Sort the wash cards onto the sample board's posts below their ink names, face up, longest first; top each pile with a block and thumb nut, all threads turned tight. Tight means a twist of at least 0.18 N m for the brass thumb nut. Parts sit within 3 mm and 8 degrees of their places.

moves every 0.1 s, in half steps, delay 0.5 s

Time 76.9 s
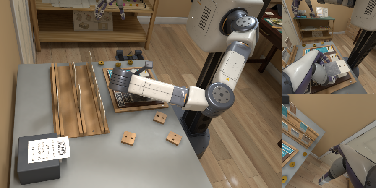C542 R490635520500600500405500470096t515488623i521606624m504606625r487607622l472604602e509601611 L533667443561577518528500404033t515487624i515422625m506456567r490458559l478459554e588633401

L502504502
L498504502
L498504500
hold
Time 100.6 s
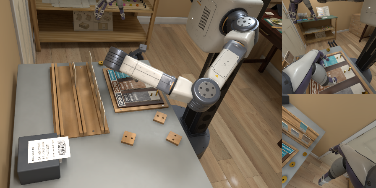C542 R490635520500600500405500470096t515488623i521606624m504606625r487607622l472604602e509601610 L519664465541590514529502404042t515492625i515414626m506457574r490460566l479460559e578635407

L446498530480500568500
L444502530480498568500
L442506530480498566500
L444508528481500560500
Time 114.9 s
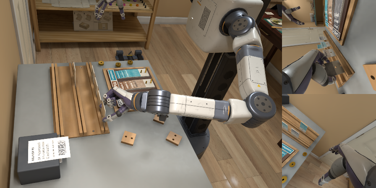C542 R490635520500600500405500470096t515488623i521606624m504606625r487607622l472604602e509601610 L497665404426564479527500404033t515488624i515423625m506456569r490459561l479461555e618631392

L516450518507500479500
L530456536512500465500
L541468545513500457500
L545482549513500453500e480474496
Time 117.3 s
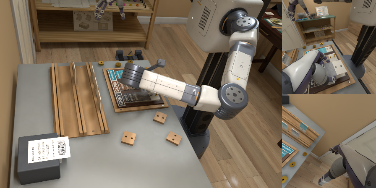C542 R490635520500600500405500470096t515488623i521606624m504606625r487607622l472604602e509601610 L537666444552584518529502404033t515488624i515423626m506456567r490459560l479460554e596630396

L500516498
L500512498
L500508500
L502504502
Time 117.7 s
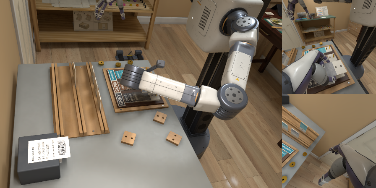C542 R490635521500600500405500470096t515488623i521606624m504606625r487607622l472604602e509601610 L537667444552583518529502404033t515488624i515423626m506456567r490459560l479460554e596630396

L500504502
hold
L498504500
L500504500
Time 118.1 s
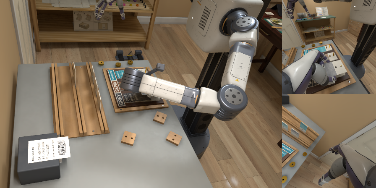C542 R490635520500600500405500470096t515488623i521606624m504606625r487607622l472604602e509601610 L538669444552584518529503404033t515488624i515423626m506456567r490459560l479460554e596631397

hold
hold
hold
L500512498500500496500
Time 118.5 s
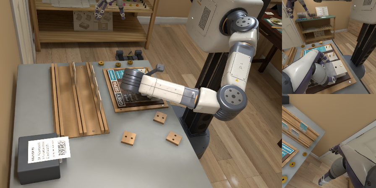C542 R490635520500600500405500470096t515488623i521606624m504606625r487607622l472604602e509601610 L537670444552584518529503404033t515488624i515423626m506456567r490459560l479460554e596632397

L498524498501500492500
L498528500503500490500
L498522500503500492500
L500512500
hold
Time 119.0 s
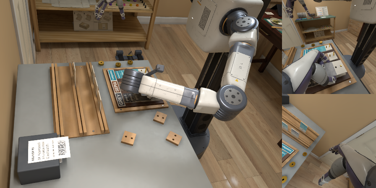C542 R490635521500600500405500470096t515488623i521606624m504606625r487607622l472604602e509601610 L538671444552583518529503404033t515488624i515423626m506456567r490459560l479460554e596632397

hold
hold
hold
Lt500495500i500505499m500500499r500500499
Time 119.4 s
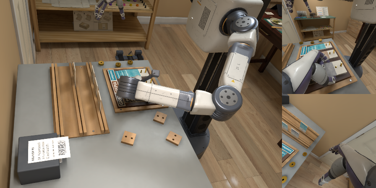C542 R490635520500600500405500470096t515488623i521606624m504606625r487607622l472604602e509601610 L537676444557580520530503404033t515488624i515423626m506456567r490459560l479460554e594634399

Lt500498500i500502500m500500499
L498492500t500501500i500499500m500500501r500500501
L498482502500500504500t500503500i500496500m500500501r500500501
L496472504497500508500t500505500i500495500
L489462505495500511500t500505500i500492500m500500503r500500502l500500502
L462444512491500529500t500501500i500495500m500500505r500501503l500501504
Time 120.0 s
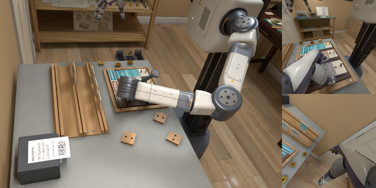C542 R490635520500600500405500470096t515488623i521606624m504606625r487607622l472604602e509601610 L537676444557580520529503404034t515489624i515423625m506456566r490459559l479460554e594634399

L433432522484500549500m500500505r500501503l500501504
L412438530481500560500r500501503e476470499
L404452531480498566500m500500502r500500502l501500502
L404468529480500566500r500500502
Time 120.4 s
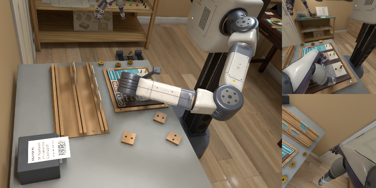C542 R490635520500600500405500470096t515488623i521606624m504606625r487607622l472604602e509601610 L536670445553583518529502404041t515493625i515417626m506456568r490459561l478460555e594632398

L404476527478500568500
L404486525478500568500
L402496525478500568500
L399508520480498568500
